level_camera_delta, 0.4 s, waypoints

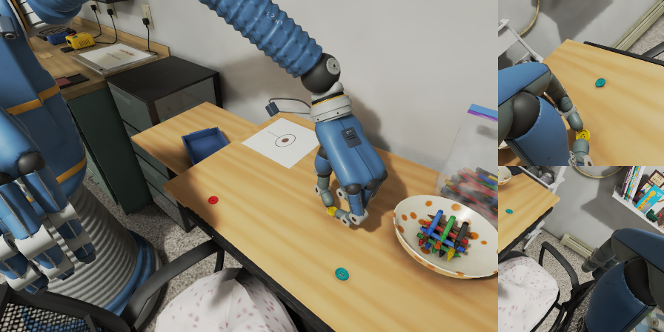R -310 313 260, 0 100 0, 72 0 -69, 154, tips 26 -17 196, 37 167 199, 7 168 200, -22 168 194. L 185 504 420, 1 100 -2, -45 3 89, 5, tips 29 -52 176, 32 -96 178, 11 -70 110, -18 -66 97. Camera 1371, -3 65 76, 100 4 0

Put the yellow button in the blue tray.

R500500500500500500500 L456462544500500500497t500497499i500502499m500500499r500500499
